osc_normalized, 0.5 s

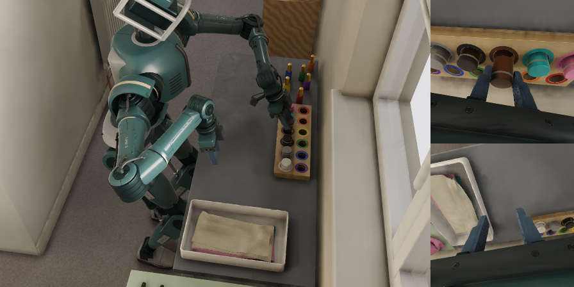R 303 -263 202, 21 2 -98, -9 100 0, 46. L 519 54 67, 46 -7 -88, 17 99 1, 33. Base. Camera 491 -1268 1399, -12 65 -75, 98 19 0

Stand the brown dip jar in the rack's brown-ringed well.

[0.000, 0.000, 0.000, 0.000, 0.000, 0.000, 0.16, -0.012, -0.004, -0.041, 0.000, 0.000, 0.000, 1.00, 0.000, 0.000, 0.000]
